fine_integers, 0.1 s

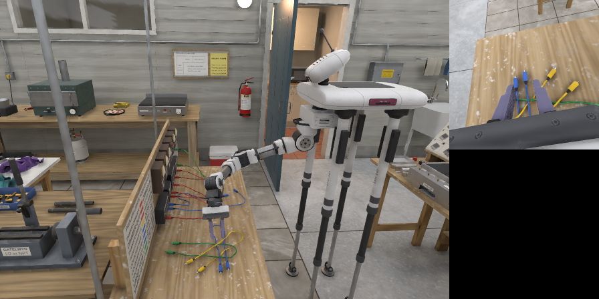R 742 457 124, -5 66 -75, 100 6 -1, 32. Base. Camera 806 1383 889, -9 -92 -37, -100 9 1
74165,45744,12405,-17395,-18436,-6415,3229,0,0,0

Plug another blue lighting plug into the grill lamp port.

74088,46542,10772,-17525,-18340,-6466,2829,-6,-3,-1
